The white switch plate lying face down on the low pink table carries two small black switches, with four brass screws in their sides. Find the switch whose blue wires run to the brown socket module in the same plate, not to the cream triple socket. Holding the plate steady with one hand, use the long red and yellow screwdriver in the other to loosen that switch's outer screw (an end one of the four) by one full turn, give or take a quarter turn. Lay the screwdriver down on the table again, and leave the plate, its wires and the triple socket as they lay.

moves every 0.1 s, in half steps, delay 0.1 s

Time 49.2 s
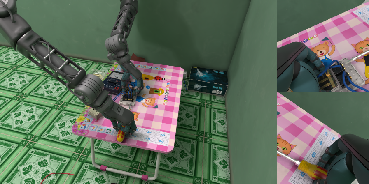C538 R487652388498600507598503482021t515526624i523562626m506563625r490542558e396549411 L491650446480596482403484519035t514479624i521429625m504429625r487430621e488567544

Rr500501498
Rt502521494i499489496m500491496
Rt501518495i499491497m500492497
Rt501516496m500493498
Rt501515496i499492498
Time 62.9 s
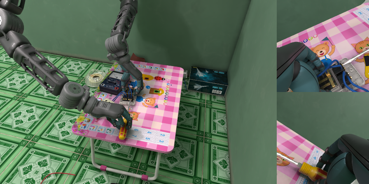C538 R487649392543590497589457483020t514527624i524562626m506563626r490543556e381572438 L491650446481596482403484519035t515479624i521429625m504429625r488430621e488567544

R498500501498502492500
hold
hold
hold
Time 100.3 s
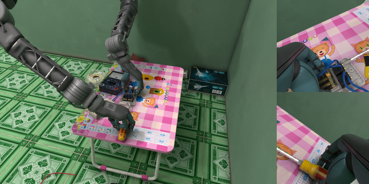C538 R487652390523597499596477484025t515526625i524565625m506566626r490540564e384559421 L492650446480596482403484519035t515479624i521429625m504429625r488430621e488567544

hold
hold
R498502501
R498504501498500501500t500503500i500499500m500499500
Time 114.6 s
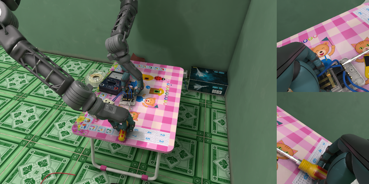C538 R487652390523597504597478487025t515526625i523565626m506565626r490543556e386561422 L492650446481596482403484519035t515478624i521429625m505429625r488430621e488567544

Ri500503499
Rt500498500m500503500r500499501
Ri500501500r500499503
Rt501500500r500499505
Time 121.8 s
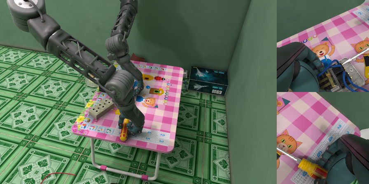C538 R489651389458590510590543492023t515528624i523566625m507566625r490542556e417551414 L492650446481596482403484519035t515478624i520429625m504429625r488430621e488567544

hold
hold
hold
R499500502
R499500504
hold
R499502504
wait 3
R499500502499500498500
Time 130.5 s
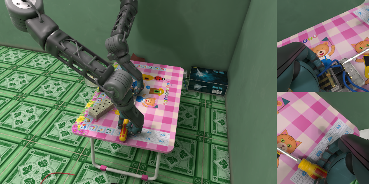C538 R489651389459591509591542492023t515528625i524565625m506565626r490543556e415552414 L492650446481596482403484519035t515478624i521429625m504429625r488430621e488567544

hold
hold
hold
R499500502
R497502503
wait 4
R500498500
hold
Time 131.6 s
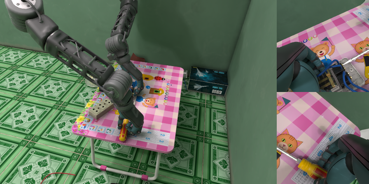C538 R489652389459591509591542492023t515528625i524565625m506565626r490543556e415552414 L492650446481596482403484519035t515478624i521429625m504429625r488430621e488567544

hold
hold
R499502502
Rt501514496i499494499m499493498
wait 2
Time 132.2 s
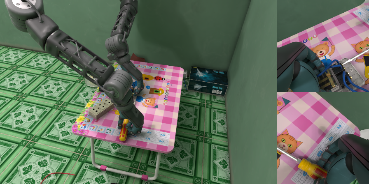C538 R489651389459591509591542492023t515528625i524566625m506566626r490543556e415552414 L492650446481596482403484519035t515478624i521429625m504429625r488430621e488567544

hold
R499500502
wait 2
R500500500
hold
R498498501
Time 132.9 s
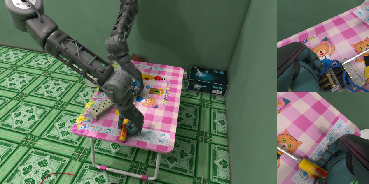C538 R489651389459591509591542492023t515528625i524566625m505566626r490543556e415552414 L492650446481596482403484519035t515478624i521429625m504429625r488430621e488567544

R496496501
R496496499
R496496501
hold
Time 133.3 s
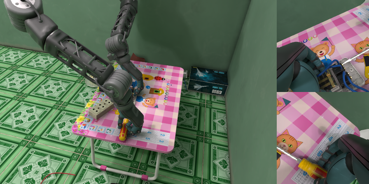C538 R489651389459591509591542492023t515528625i524566625m505566626r490543556e415551414 L492650446481596482403484519035t515478624i521429625m504429625r488430621e488567544

hold
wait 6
Rt500513496i499493498m501492497
hold
hold
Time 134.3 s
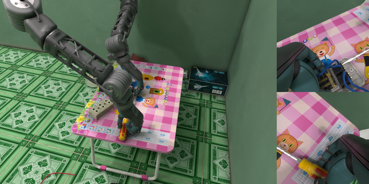C538 R489651389459591509591542492023t515528625i524566625m506566626r490543556e414551413 L492650446481596482403484519035t515478624i521429625m504429625r488430621e488567544

hold
R499500502
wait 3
R498500499t502521493i499490497m499489495
Rt502526491i498488496m499487494
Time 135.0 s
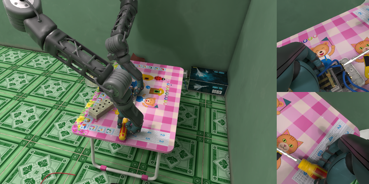C538 R489651389459591509591542492023t515528624i524565625m507566626r490543556e414551413 L492650446481596482403484519035t515478624i521429625m504429625r488430621e488567544

R499502498t503527491i498487496m499485494
R504504499
R506504500
R505504503t502527490m499486494
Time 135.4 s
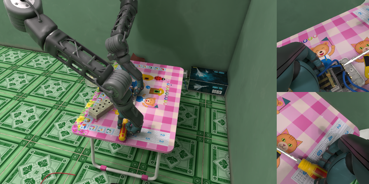C538 R489651389459591509591542492021t515529624i523565625m507565626r490543556e416552414 L492650446481596482403484519035t515478624i521429625m504429625r488430621e488567544

hold
hold
hold
R499498498499498498500
R499496498498498499500
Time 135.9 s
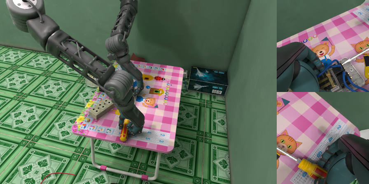C538 R490651389459591509591542492021t515529624i523565625m506565626r490543556e416552414 L492650446481596482403484519035t515478624i521429625m504429625r488430621e488567544

R500494500496500499500
R501494502496498499500
R501494502496498499500
R501494502
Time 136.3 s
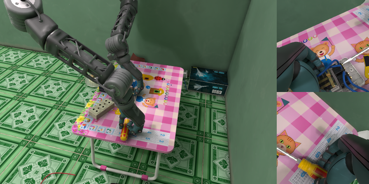C538 R490650389460591507591540492021t515529624i523565625m506565626r490543556e415551413 L492650446481596482403484519035t515478624i521429625m504429625r488430621e488567544

R501496502498500501500
hold
hold
hold
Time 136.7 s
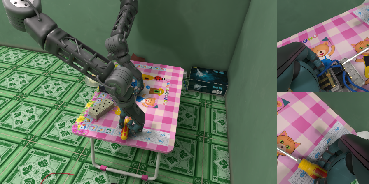C538 R490650389460592505591540492021t515529624i523565625m506565626r490543556e414551413 L492650446481596482403484519035t515478624i521429625m504429625r488430621e488567544

R496498501
hold
R496498501
R497498503
R497498503
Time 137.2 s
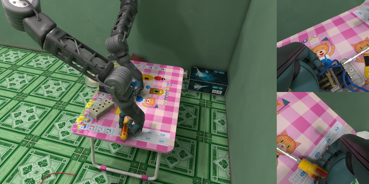C538 R490649389460592505591540492021t515529624i523565625m506565626r490543556e414550413 L492650446481596482403484519035t515478624i521429625m504429625r488430621e488567544

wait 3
R501500502
hold
R501498504
hold
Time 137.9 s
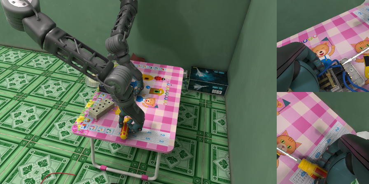C538 R490649389460592505591540492021t515529624i523565625m506565626r490543556e413550413 L492650446481596482403484519035t515478624i521429625m504429625r488430621e488567544

hold
hold
R498500501
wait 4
R496502501
hold
hold
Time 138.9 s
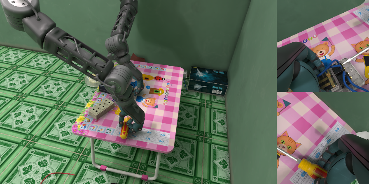C538 R490649389460592505591540492021t515529624i523565625m506565626r490543556e413550412 L492650446481596482403484519035t515478624i521429625m504429625r488430621e488567544

hold
R500496500
R498494501
R498494501
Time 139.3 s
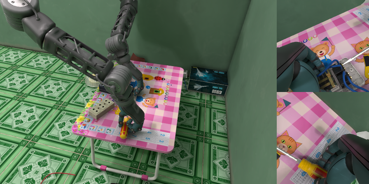C538 R490648389460592505591540492021t515529624i523565625m506565626r490543556e413550412 L492650446481596482403484519035t515478624i521429625m504429625r488430621e488567544

R497494503
hold
R498498501
hold
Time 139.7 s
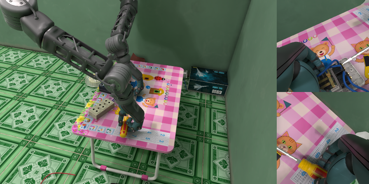C538 R489647389460592505591540492021t515529624i523565625m506565626r490543556e412550412 L492650446481596482403484519035t515478624i521429625m504429625r488430621e488567544

R499498502
hold
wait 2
R501502502
R501504502
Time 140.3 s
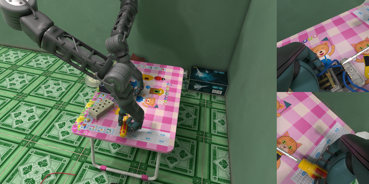C538 R489647389460592505591540492021t515529624i523565625m506565626r490543556e412549412 L492650446481596482403484519035t515478624i521429625m504429625r488430621e488567544

R501504502
hold
R498502501
hold
R498502501
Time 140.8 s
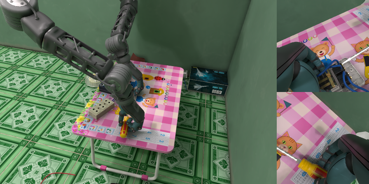C538 R490648390460592505591540492021t515529624i523565625m506565626r490543556e412550412 L492650446481596482403484519035t515478624i521429625m504429625r488430621e488567544

R496502501
hold
hold
R498500501
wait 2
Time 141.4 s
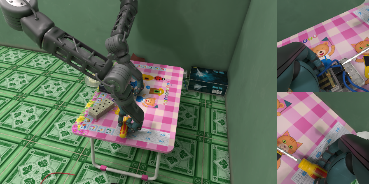C538 R489648390460592505591540492021t515529624i523565625m506565626r490543556e412550412 L492650446481596482403484519035t515478624i521429625m504429625r488430621e488567544

hold
R500500500
hold
R502502499
hold
R501502502
hold
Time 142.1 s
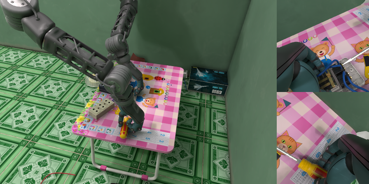C538 R490648389460592505591540492021t515529624i523565625m506565626r490543556e413550412 L492650446481596482403484519035t515478624i521429625m504429625r488430621e488567544

hold
hold
hold
R501502502
R501502504
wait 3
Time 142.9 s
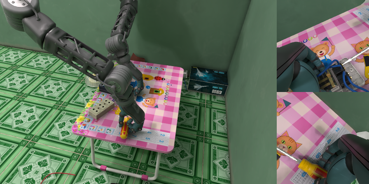C538 R490649389460592505591540492021t515529624i523565625m506565626r490543556e413550412 L492650446481596482403484519035t515478624i521429625m504429625r488430621e488567544

hold
hold
R501500504
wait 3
R501502504502500506500
R503502503501500510500
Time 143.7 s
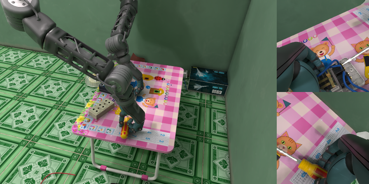C538 R490649389460591505591541492021t515529624i523565625m506565626r490543556e413550413 L492650446481596482403484519035t515478624i521429625m504429625r488430621e488567544

R503500503501500510500
R501500504
R499502502501500496500
R497500503499500488500e476492490
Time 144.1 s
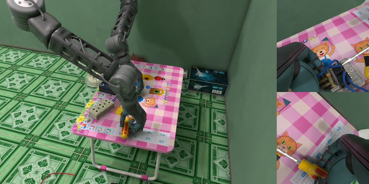C538 R491649389456590505589544492021t514529624i523565625m506565626r490543556e416551413 L492650446481596482403484519035t515478624i521429625m504429625r488430621e488567544

R495498504500500484500
R497498503500498485500
R499500502499500498500
R501502502500500508500
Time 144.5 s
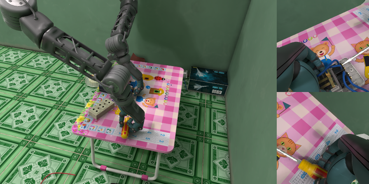C538 R490648389464593505593536492021t514529624i523565625m506565626r490543556e412550412 L491650446481596482403484519035t515478624i521429625m504429625r488430621e488567544

hold
hold
hold
hold
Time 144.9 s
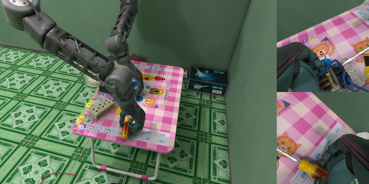C538 R490649389460592505591540492021t514529624i523565625m506565626r490543556e414550412 L492650446481596482403484519035t515478624i521429625m504429625r488430621e488567544

R499500504
hold
R497502505
R497504505t504527491
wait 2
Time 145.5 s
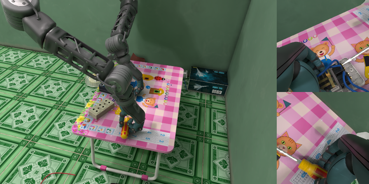C538 R490649389460592505591540492021t515529624i523565625m506565626r490543556e413550412 L492650446481596482403484519035t515478624i521429625m504429625r488430621e488567544

hold
R499500504
hold
R501500502
R502498501
hold
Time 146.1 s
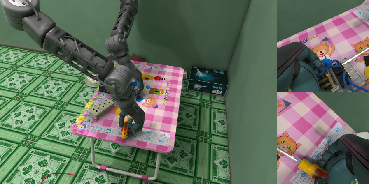C538 R490649389460592505591540492021t515529625i523565625m506565626r490543556e413550412 L492650446481596482403484519035t515478624i521429625m504429625r488430621e488567544

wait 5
R501500502
hold
R500500500
hold
hold
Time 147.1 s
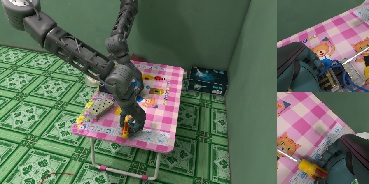C538 R491648389460592505591540492021t515529625i523565625m506565626r490543556e414550412 L492650446481596482403484519035t515478624i521429625m504429625r488430621e488567544

R499500502
hold
R499502502
R497502503
hold
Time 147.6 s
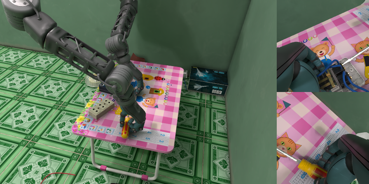C538 R491649390460592505591540492021t515529625i523565625m506565626r490543556e414550412 L492650446481596482403484519035t515478624i521429625m504429625r488430621e488567544

R497502503
hold
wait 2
R497500505501500498500
R495498504500500492500
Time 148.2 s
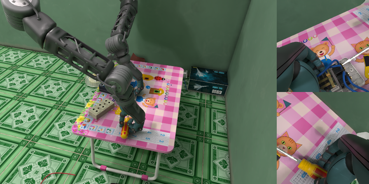C538 R490649390460592505591540492021t515529625i523565625m506565626r490543556e413550412 L492650446481596482403484519035t515478624i521429625m504429625r488430621e488567544

R493498504500500484500
R493498504498500478500
R493500504499498473500
R493500504498498471500
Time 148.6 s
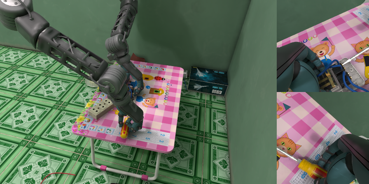C538 R490648390470595504595530492021t515529625i523565625m506565626r490543556e407549411 L492650446481596482403484519035t515478624i521429625m504429625r488430621e488567544

R493502504498498471500
R493500504500498469500
R493500504500498469500
R493502504498500469500
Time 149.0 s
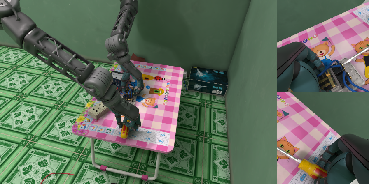C538 R490648390494600503600506493021t515529625i523565625m506565626r490543556e396549411 L492650446480596482403484519035t515478624i521429625m504429625r488430621e488567544

R493502504498500469500
R493502504498498469500
R493502504498498471500
R493504504499498475500
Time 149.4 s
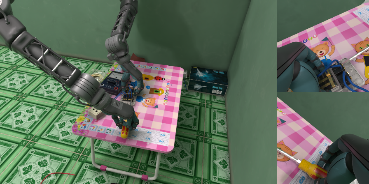C538 R489648390513599501599487494021t515529625i523565625m506565626r490543556e390552414 L492650446480596482403484519035t515478624i521429625m504429625r488430621e488567544

R494504502499500482500
R494502502499500488500
R496500501500500494500
hold
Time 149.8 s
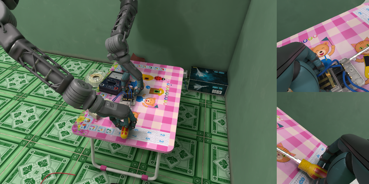C538 R489649390527596500596473494021t515529625i523565625m506565626r490543556e385560421 L492650446480596482403484519035t515478624i521429625m504429625r488430621e488567544

hold
hold
R499500502499500496500
R497500503498500492500
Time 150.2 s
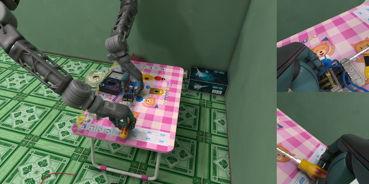C538 R489649390528596501596472494021t515529625i523565625m506565625r490543556e385561422 L492650446481596482403484519035t515478624i521429625m504429625r488430621e488567544

R495500504498498486500
R492500502498498480500
R492502502497498474500
R492502502494500472500
